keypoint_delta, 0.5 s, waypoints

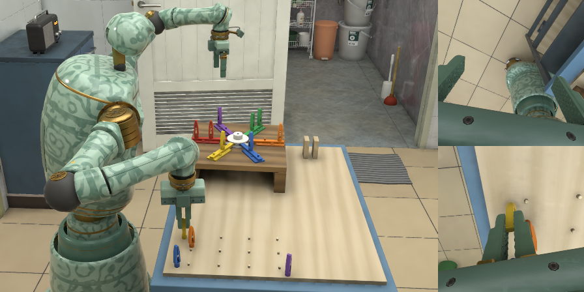R -88 800 1156, 0 100 1, 100 0 9, 9. L 6 647 1972, -1 100 0, 21 0 -98, 110. Base. Camera 864, 0 44 90, 100 -1 0

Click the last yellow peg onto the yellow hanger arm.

R522437583509499503490499493 L500500500 B500500500
